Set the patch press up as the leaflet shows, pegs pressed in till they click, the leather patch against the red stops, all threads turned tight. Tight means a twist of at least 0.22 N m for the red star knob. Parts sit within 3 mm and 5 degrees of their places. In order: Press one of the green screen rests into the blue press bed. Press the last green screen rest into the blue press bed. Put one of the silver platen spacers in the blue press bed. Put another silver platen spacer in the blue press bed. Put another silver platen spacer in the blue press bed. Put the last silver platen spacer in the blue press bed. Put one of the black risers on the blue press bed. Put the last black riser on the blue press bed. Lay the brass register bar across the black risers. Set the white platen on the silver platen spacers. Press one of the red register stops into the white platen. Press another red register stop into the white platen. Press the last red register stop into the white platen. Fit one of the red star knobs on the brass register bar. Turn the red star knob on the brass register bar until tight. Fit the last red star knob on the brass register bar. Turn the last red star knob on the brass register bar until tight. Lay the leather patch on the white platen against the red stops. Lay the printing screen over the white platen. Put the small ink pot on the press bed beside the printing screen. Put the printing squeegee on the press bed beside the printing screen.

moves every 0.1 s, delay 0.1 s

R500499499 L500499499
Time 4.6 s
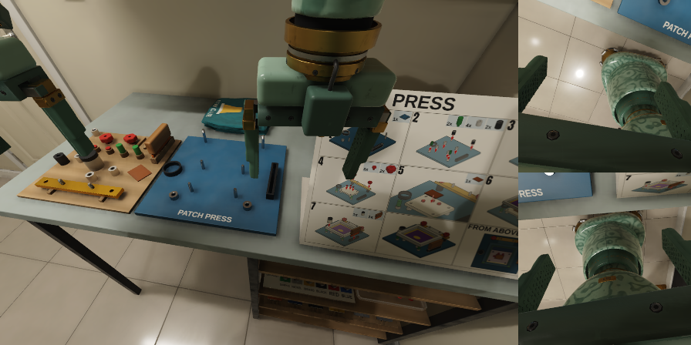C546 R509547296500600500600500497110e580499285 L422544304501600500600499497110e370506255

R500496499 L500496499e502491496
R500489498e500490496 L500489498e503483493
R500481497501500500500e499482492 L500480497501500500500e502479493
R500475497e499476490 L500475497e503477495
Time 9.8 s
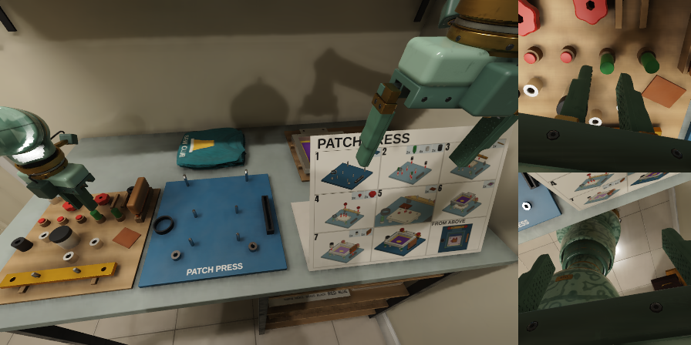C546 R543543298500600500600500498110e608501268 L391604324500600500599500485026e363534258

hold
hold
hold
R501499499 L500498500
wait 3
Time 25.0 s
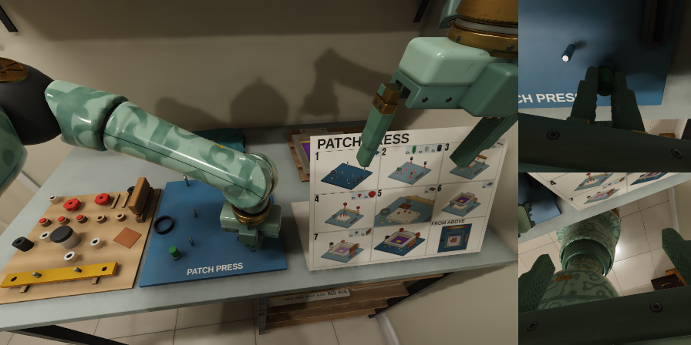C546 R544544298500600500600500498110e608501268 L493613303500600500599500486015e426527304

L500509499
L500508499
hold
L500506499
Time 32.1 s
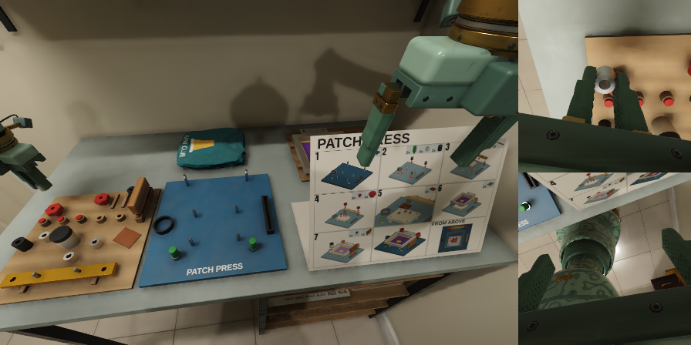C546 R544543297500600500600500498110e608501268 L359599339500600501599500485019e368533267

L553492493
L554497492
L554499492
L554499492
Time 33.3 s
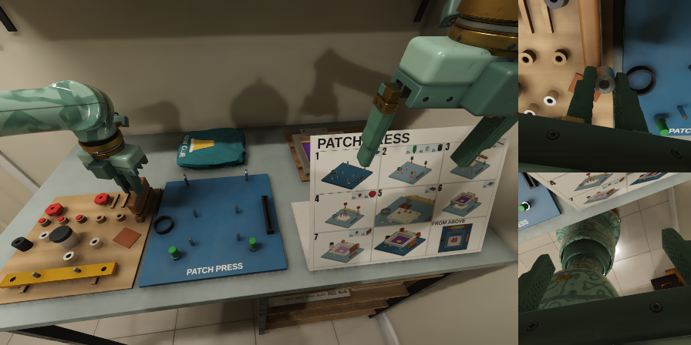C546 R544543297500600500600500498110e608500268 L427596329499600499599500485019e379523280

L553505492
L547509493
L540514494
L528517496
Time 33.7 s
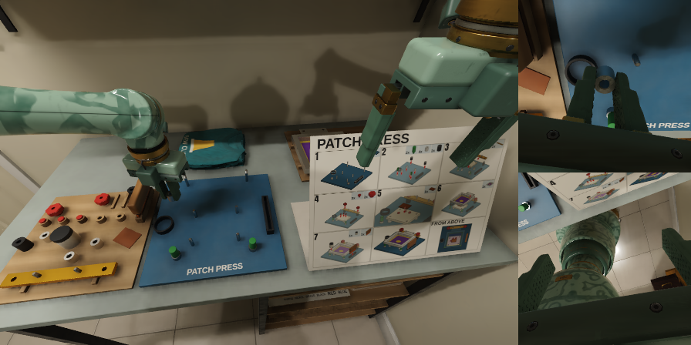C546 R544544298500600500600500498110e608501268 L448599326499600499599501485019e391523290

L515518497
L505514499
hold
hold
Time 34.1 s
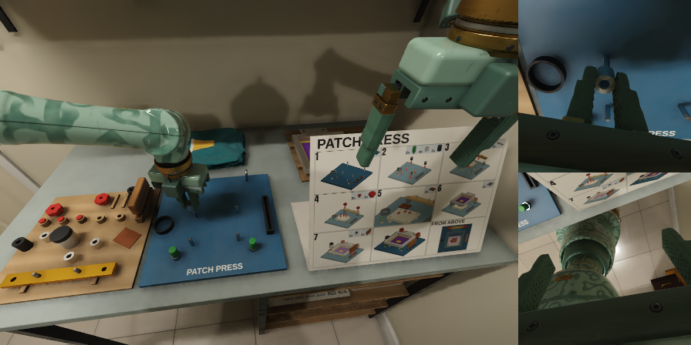C546 R544544298500600500600500498110e608501268 L454606325500600499599500485019e394526293

L500499499
hold
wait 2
L500502500500500499500
L501504500
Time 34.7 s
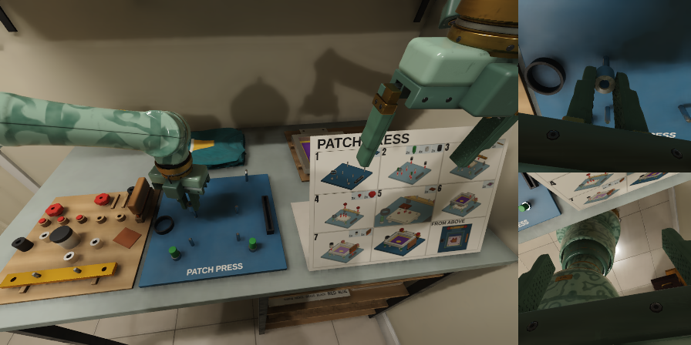C546 R544544298500600500600500498110e608501268 L454606325500600499599500485019e394526293

L501505501
L501505500
L500505500
L500505500
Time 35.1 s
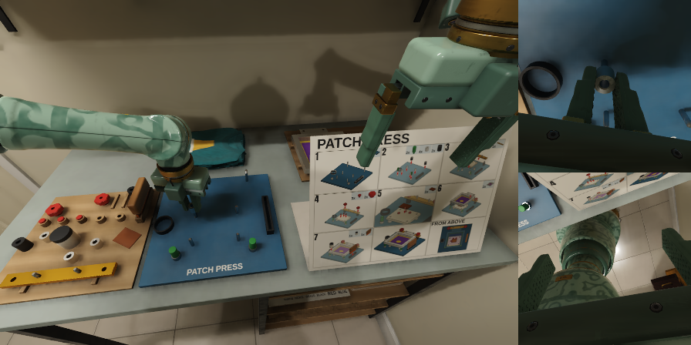C546 R544544298500600500600500498110e608501268 L454609325501600499599499485019e394528293

L500505499
L500505499
L500504499
L500504500
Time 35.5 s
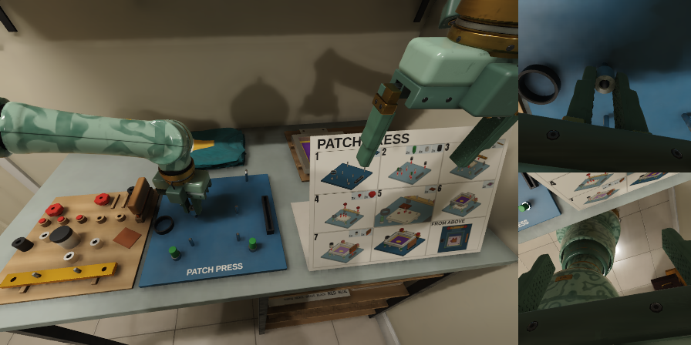C546 R544544298500600500600500498110e608501268 L455611325501600499599499485019e395529293

L500504500
L500505500
L500505500
L500505499
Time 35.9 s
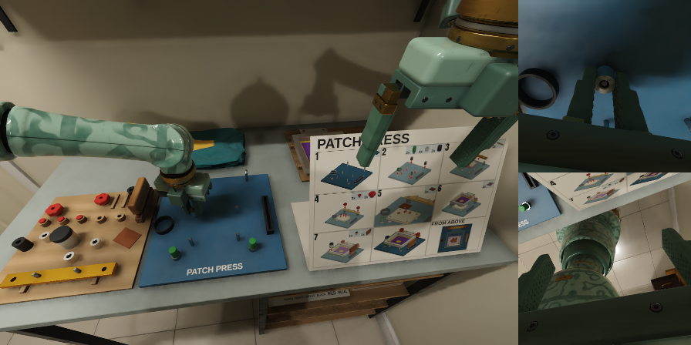C546 R544544298500600500600500498110e608501268 L455613325501600499599499485019e395531294

L500504499
L500504500
L500504500
L500504499
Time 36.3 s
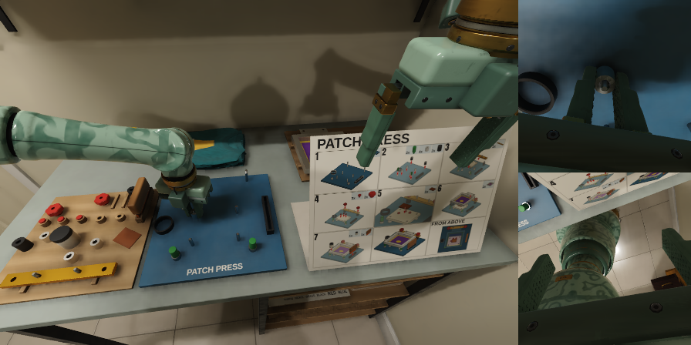C546 R544544298500600500600500498110e608501268 L455615325501600499599499485019e395532294

L500503499
hold
hold
L500500500
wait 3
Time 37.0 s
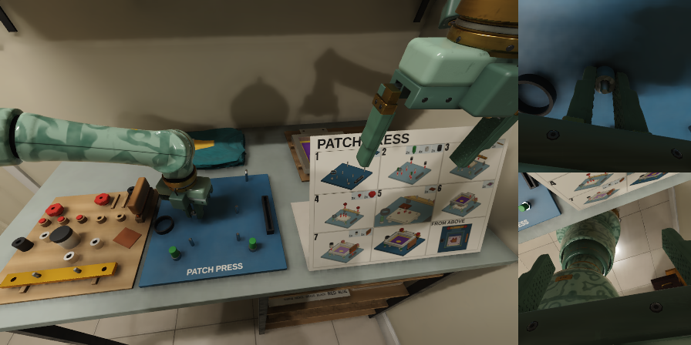C546 R544544298500600500600500498110e608501268 L455616325501600499599499485019e395532294

hold
L500500499500500500510
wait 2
L500499500
L500491500
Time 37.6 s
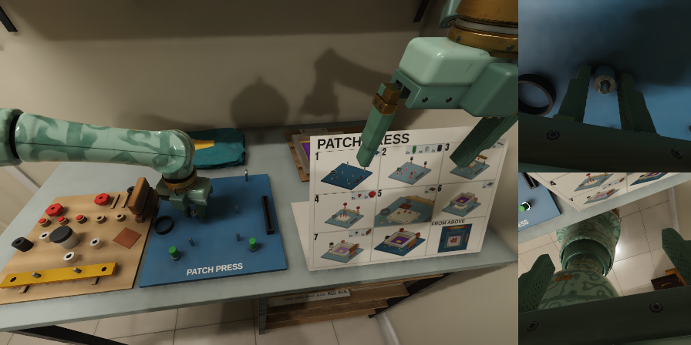C546 R544544298500600500600500498110e608501268 L455616325501600499599499485029e395532294

L500475500
L495464498
L484462496
L470470495
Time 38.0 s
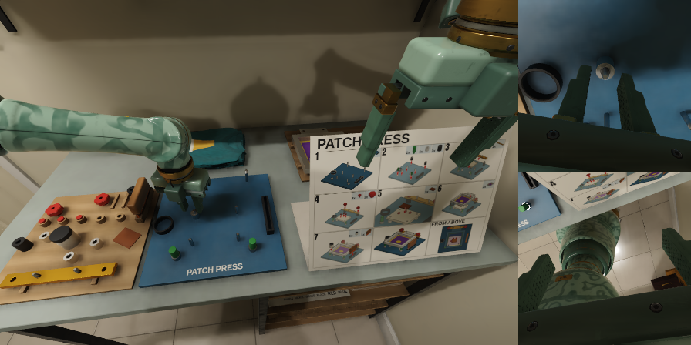C546 R544544298500600500600500498110e608501268 L453605325501600499599499485029e391525290

L456483493500502500500
L448493491500503500500
L445497490500503501500
L444499490500503501500
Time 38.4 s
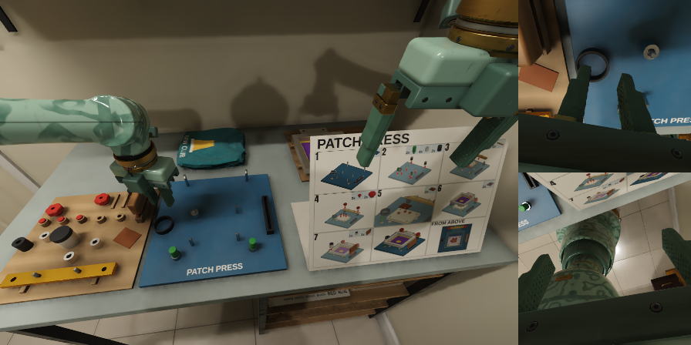C546 R544544298500600500600500498110e609501268 L434598322501600500598499482029e376525277

L444500490
L444500490499502501500
L444500490499503501500
L445501491500503501500
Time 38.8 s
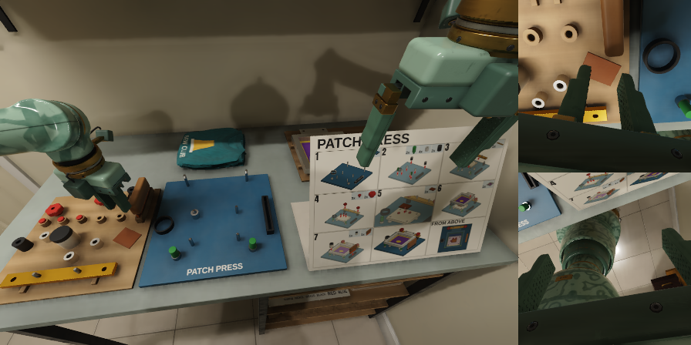C546 R544544298500600500600500498110e609501268 L410598318501600499598499478029e364531260

L445501491500502501500
L444502490500502501500
L444503490500503501500
L447506491
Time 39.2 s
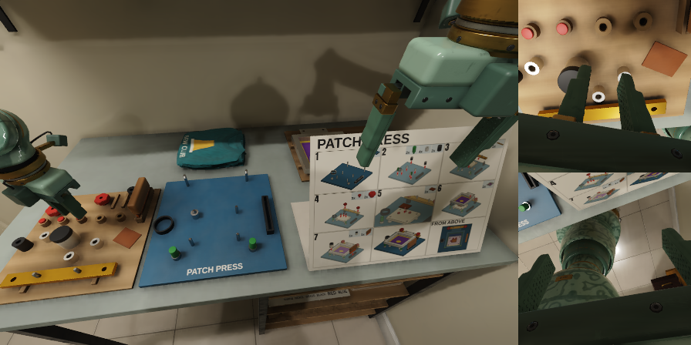C546 R544544298500600500600500498110e608501268 L386599314501600500597499475029e359536246

L454510492500502501500
L465513493
L478516496
L489514498
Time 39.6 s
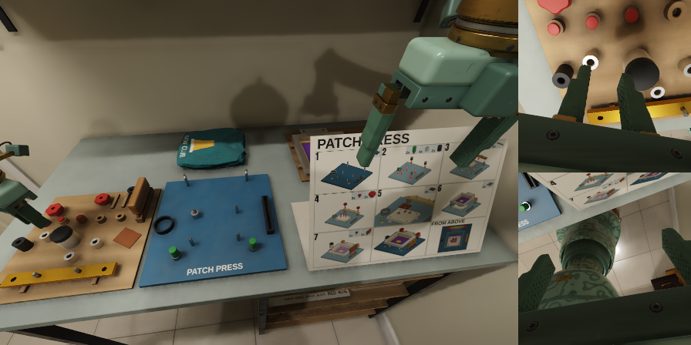C546 R544544298500600500600500498110e609501268 L369603312501600500596499472029e358539240

L496507499
hold
hold
L500511500
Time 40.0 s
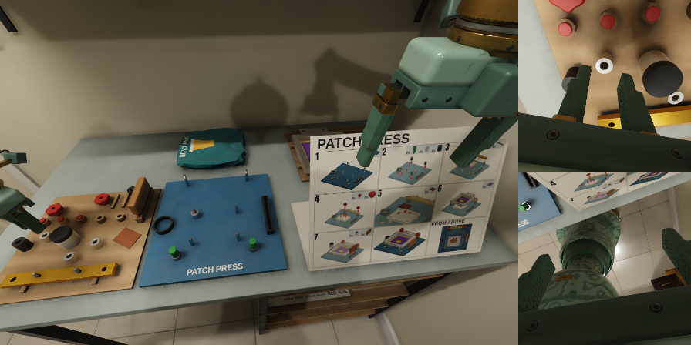C546 R544544298500600500600500498110e608501268 L367606311501600500596500472029e358539240

L500521499500500499500
L500523499
L500519499
L500514499
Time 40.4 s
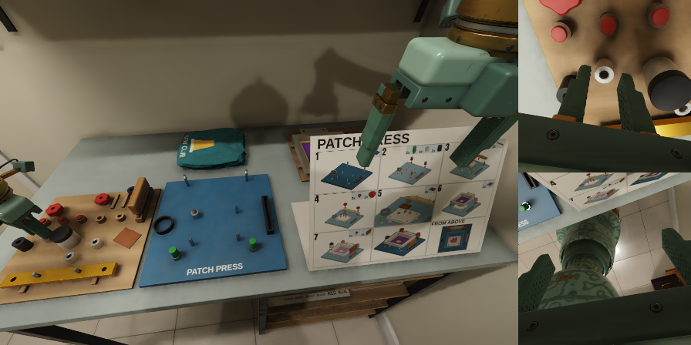C546 R544544298500600500600500498110e608501268 L367614311501600500596499472029e358540242

L500508500
L501503500
hold
hold
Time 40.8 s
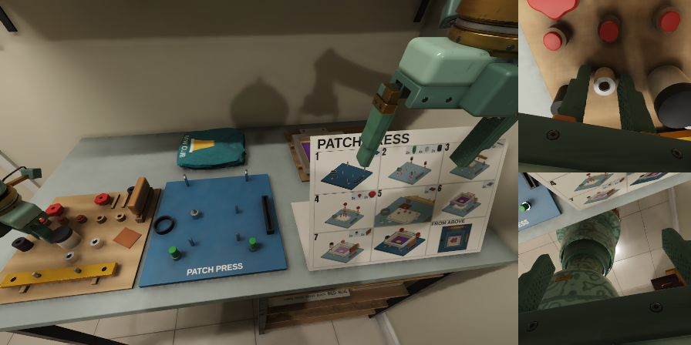C546 R544544298500600500600500498110e608501268 L367618311501600500596499472029e358540242

L500499500500500500486
hold
hold
hold
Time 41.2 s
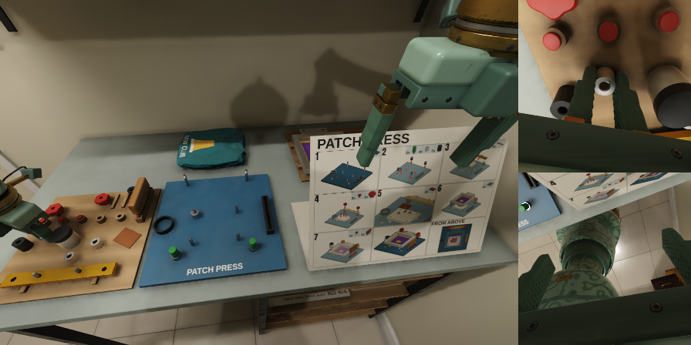C546 R544544298500600500600500498110e608501268 L367618311501600500596499472019e358540243

L500498499500500500494
L500487499
L501475500
L507464501
L516460502500500500500
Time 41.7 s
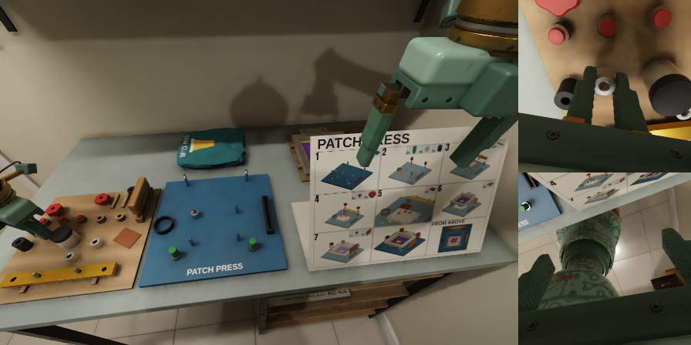C546 R544544298500600500600500498110e608501268 L367610311501600500596499472019e358539240

L531468505
L544480507e503490517
L551489509500500500500e505487523
L553494508e506487526
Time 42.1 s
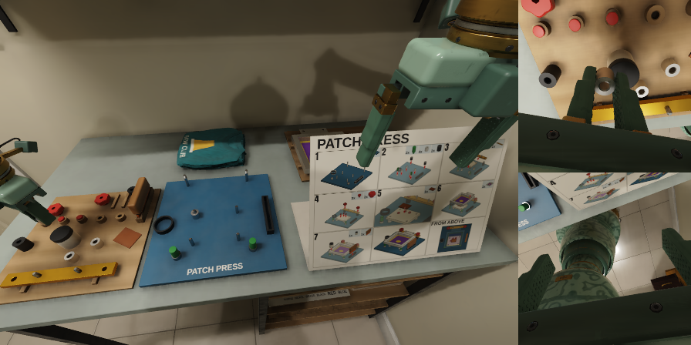C546 R544544298500600500600500498110e608501268 L382599314501600500596499472019e359536246

L553497508
L552498509
L552499508
L553500507
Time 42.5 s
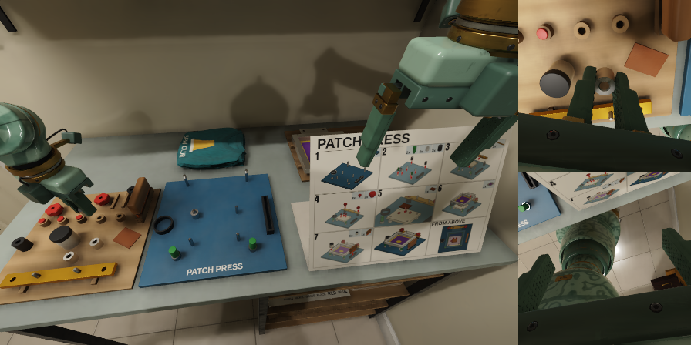C546 R544543298500600500600500498110e608501268 L405597317500600500596500472019e364530260

L553500508
L553500509e525488537
L553499509e528488536
L553499508e532488535
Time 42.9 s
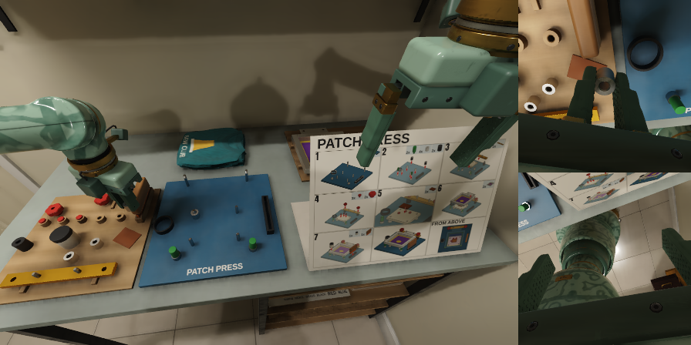C546 R544543297500600500600500498110e608501268 L428597320500600500596500472019e375525276

L553499508
L553499508
L553500508
L552501509
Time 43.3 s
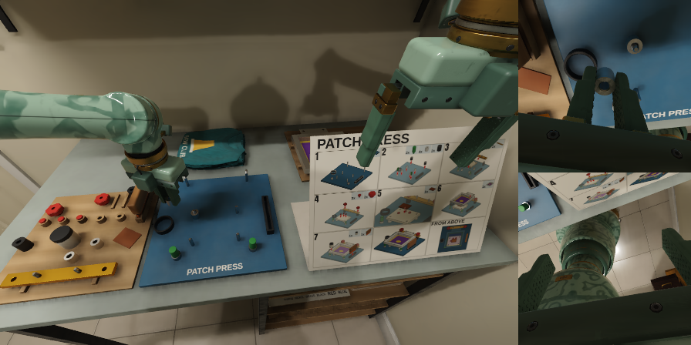C546 R544544298500600500600500498110e608501268 L450597323500600499596500472019e392522291

L552502509
L551504508
L545508507
L538511506
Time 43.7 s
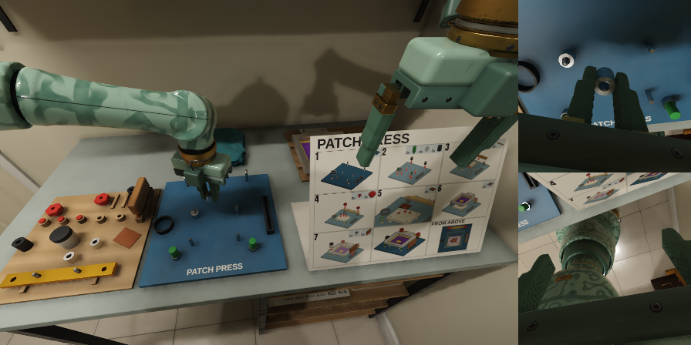C546 R544544298500600500600500498110e608501268 L472599327500600499596500472019e411523300

L525514504
L512515502
L504510501
hold
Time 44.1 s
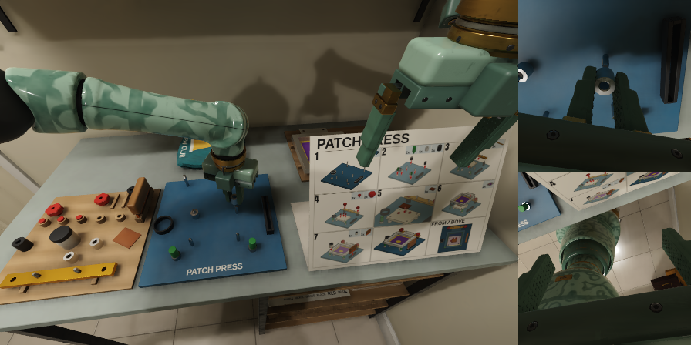C546 R544544298500600500600500498110e608501268 L482605328500600499596499472019e418526302

hold
hold
L499501500
L499503500
L500505499499500500500
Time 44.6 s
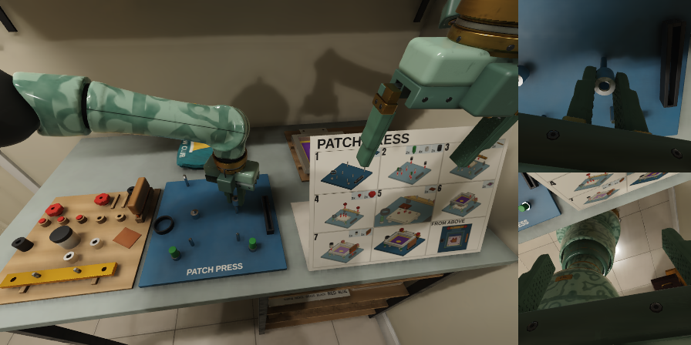C546 R544544298500600500600500498110e608501268 L482606328501600499596499472019e418527303

L500505499
L500505499
L500505499
L500505499
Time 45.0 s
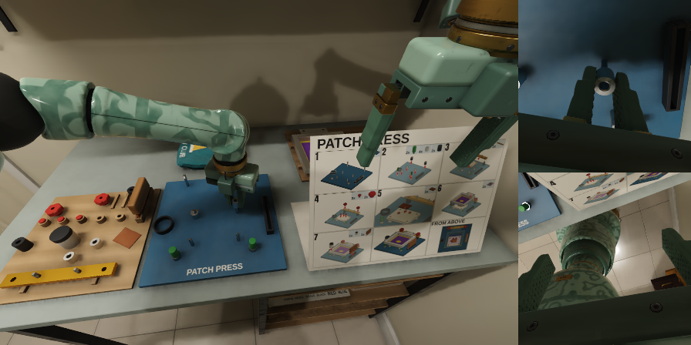C546 R544544298500600500600500498110e608501268 L482608328501600499596499472019e418529303

L500505500
L500505500
L500505499
L500504499
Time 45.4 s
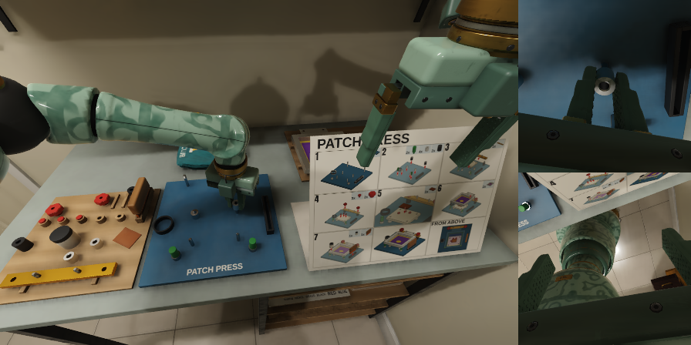C546 R544544298500600500600500498110e608501268 L482611328501600499596499472019e418530303

L500504499
L500505500
L500505500
L500505500
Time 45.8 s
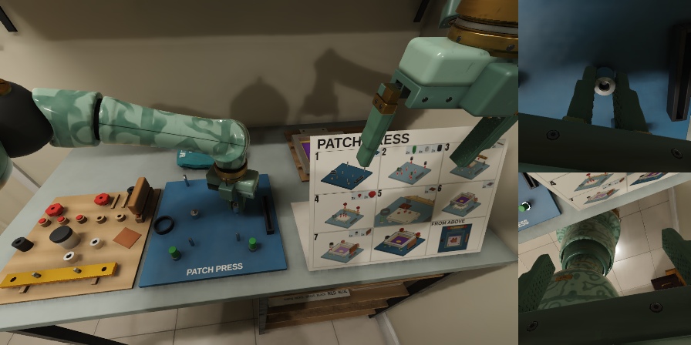C546 R544544298500600500600500498110e608501268 L482613328501600498596499472019e419532303

L500504500
L500504499
L500505499
L500505499
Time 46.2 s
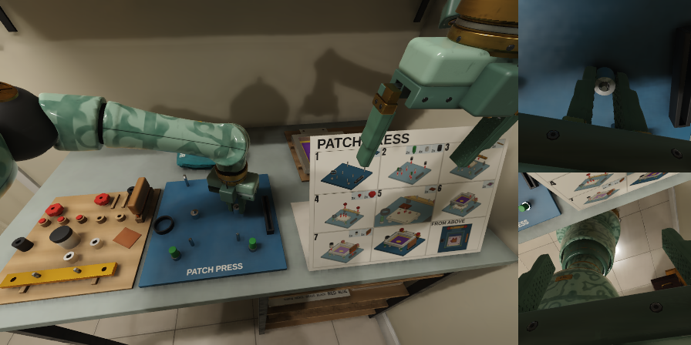C546 R544544298500600500600500498110e608501268 L482615328501600499596499472019e419533303

L500504500
hold
hold
hold
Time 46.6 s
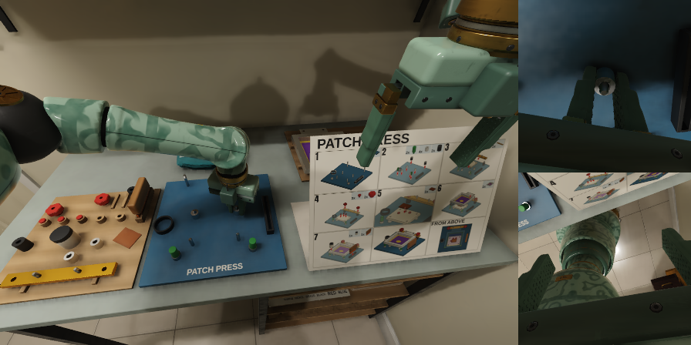C546 R544544298500600500600500498110e608501268 L482616328501600499596499472019e419534304

L500501499500500500510
hold
hold
hold
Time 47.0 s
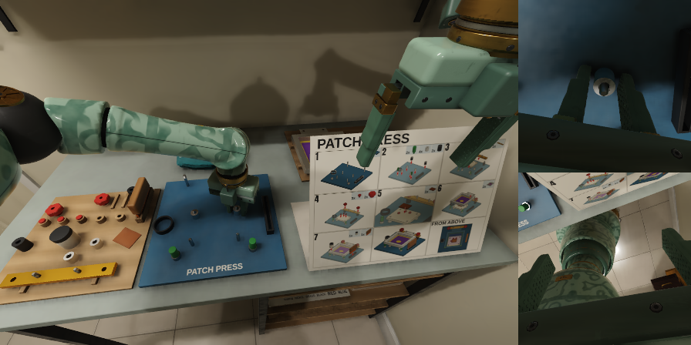C546 R544544298500600500600500498110e608501268 L482617328501600499596499472029e419534303

L500492500
L500475500
L493465498
L475473493
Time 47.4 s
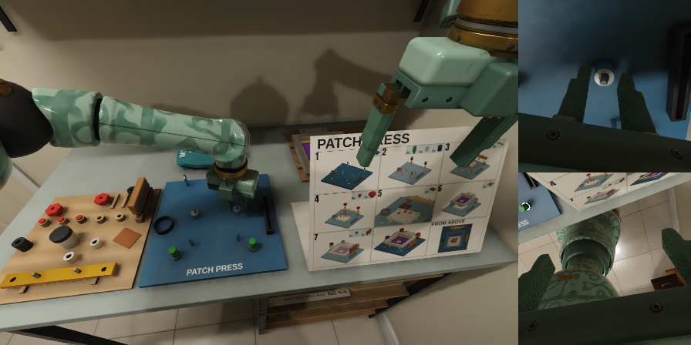C546 R544544298500600500600500498110e608501268 L481608328501600499596499472029e417528302

L458486489
L449495486
L447498485500500500500
L446499485
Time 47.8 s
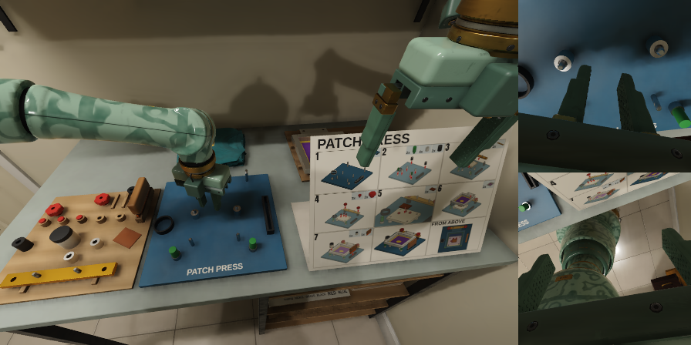C546 R544544298500600500600500498110e609501268 L461604323501600499596499472029e398525295

L445500485
L445501485
L445501485
L445501484500500501500
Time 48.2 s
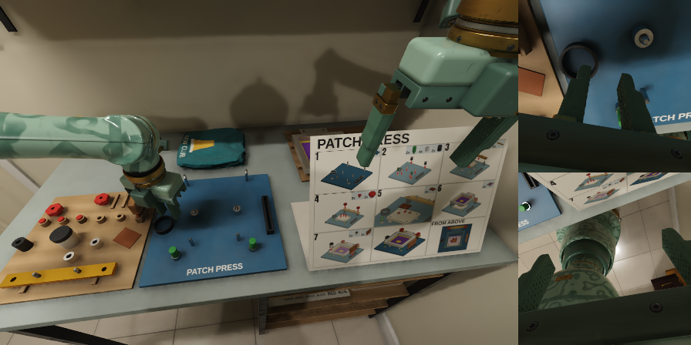C546 R544544298500600500600500498110e608501268 L438604317502600500596498472029e378528280

L445500485
L445500485e469507454
L447501485
L450502486
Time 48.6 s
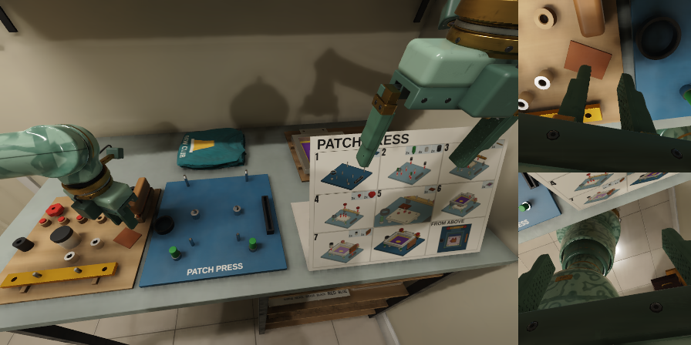C546 R544544298500600500600500498110e609501268 L415605311502600500596498472029e364532260

L457504488500500501500
L468505491
L479505494
hold
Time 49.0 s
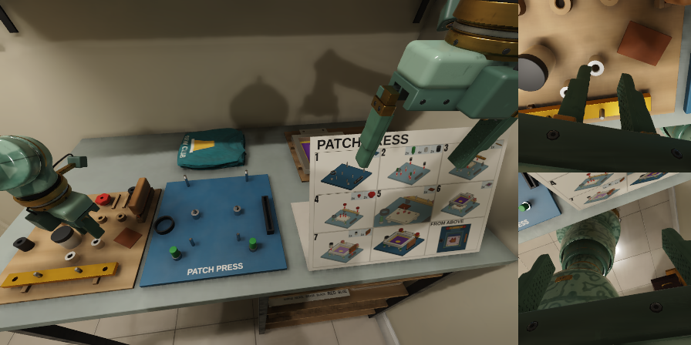C546 R544544298500600500600500498110e609501268 L400607307501600501596499472029e360536248

L498501499
L500500500
hold
L500503499
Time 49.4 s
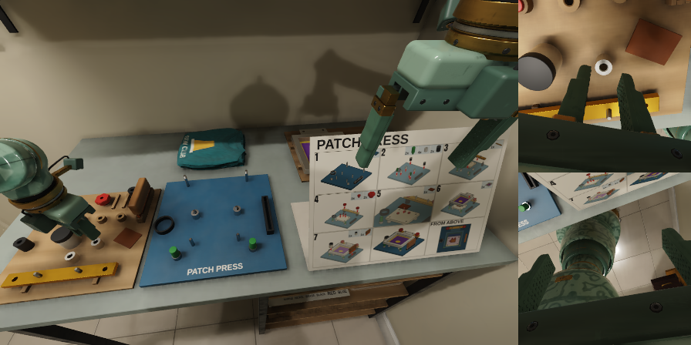C546 R544544298500600500600500498110e608501268 L400607307501600501596499472029e359536248

L500514498
L500522498499500500500
L499522498
L499517499
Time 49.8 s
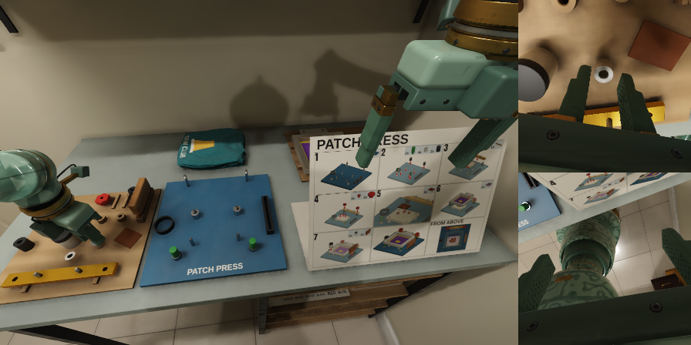C546 R544544298500600500600500498110e608501268 L400615307501600499596499472029e360538250

L500512499
L500506500
L500502500
hold
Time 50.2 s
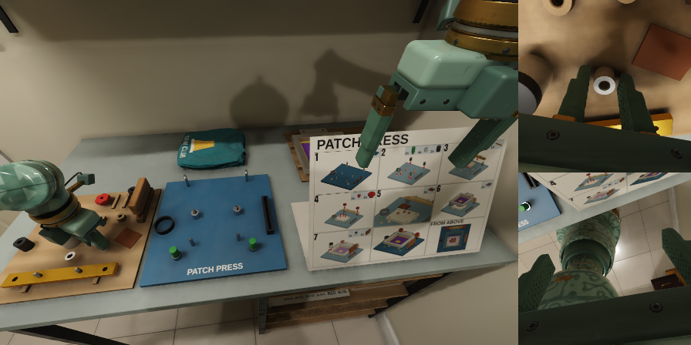C546 R544544298500600500600500498110e608501268 L399618307501600500596499472029e360538251

L500499499500500500486
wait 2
L500500500
L500499500500500500493
L500489500500500500504
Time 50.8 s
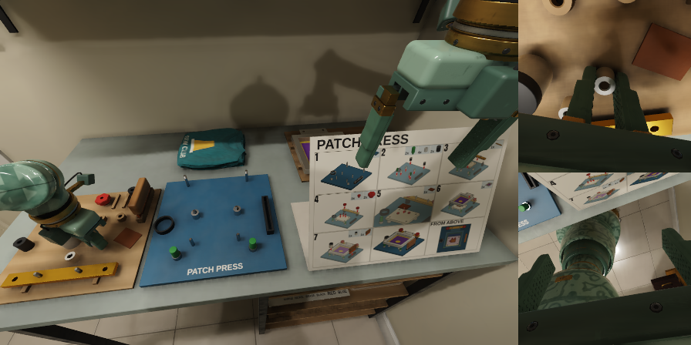C546 R544544298500600500600500498110e608501268 L399618307501600499596499472019e360538251

L502477500
L514471500
L529471499500500500500
L542479500
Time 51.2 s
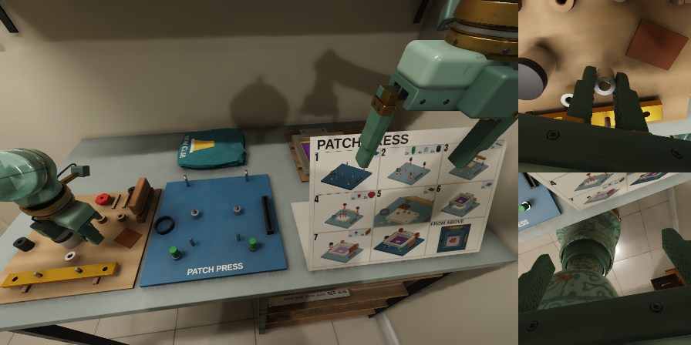C546 R544544298500600500600500498110e609501268 L404609307501600500596499472019e361536252

L550489499
L554495499
L555498499
L555499499
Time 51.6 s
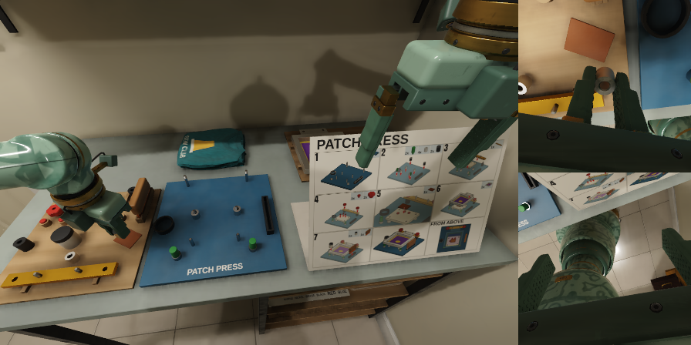C546 R544544298500600500600500498110e608501268 L425604306500600499596500472019e369531268

L554500499
L551501499e535490539
L548502499
L537503500
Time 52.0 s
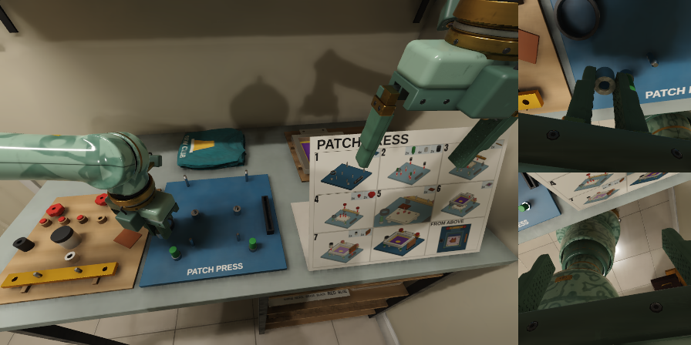C546 R544544298500600500600500498110e608501268 L447604305500600499596500472019e384527285

L525504500
L513503499
hold
hold
